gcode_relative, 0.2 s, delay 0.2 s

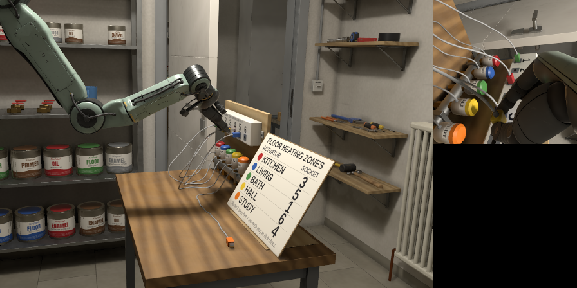R 684 -284 252, 60 -31 -74, 51 86 5, 5, tips 19 37 148, 23 68 150, 8 54 76, -13 51 68. Base. Camera -440 -1237 504, 74 64 -21, 66 -75 3

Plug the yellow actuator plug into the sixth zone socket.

G91 G1 X0.0 Y0.0 Z0.0 A0.0 B0.0 C0.0 S0.0
M100 (thumb) -0.4 -7.5 3.0
M100 (index) -1.7 7.6 3.0
M100 (ring) 0.0 1.1 -0.7
